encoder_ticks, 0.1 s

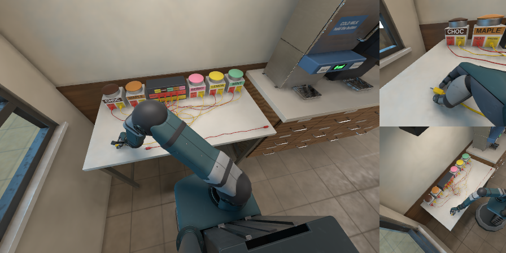R joints -49 50 103 -24 63, 461 521 15, -11 69 -72, 99 6 -10, 11, tips 15 28 124, 15 65 126, 6 44 74. Torso joints 612. Base. Head -12 55. Camera 10 158 733, 56 -12 -82, -21 -98 0
1488,2615,3224,1775,2767,11,15,28,124,15,65,126,6,44,74,612,0,0,2048,1911,2673

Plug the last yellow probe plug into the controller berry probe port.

1488,2617,3225,1775,2768,4,15,33,124,15,59,126,6,44,75,612,0,0,2048,1912,2672
